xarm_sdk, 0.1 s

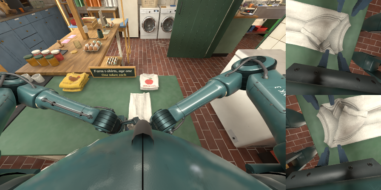R 257 -47 53, 9 10 -99, 100 -1 9, 27. L 263 80 49, 9 -20 -98, -100 -2 -9, 28. Base. Head 0 50. Camera 106 0 547, 64 0 -77, 0 -100 0
right.set_servo_cartesian([257.1, -47.1, 53.5, 175.0, -5.5, 90.1])
right.set_gripper_position(210)
left.set_servo_cartesian([263.0, 80.3, 48.8, -174.6, -11.5, -90.2])
left.set_gripper_position(215)
base.move(0.0, 0.0, 0.0)
head.move(0.0, 50.0)

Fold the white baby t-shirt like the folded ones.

right.set_servo_cartesian([258.2, -46.7, 51.5, 175.0, -5.5, 90.1])
left.set_servo_cartesian([264.1, 79.4, 46.9, -174.6, -11.5, -90.1])
base.move(-0.1, 0.0, 0.0)
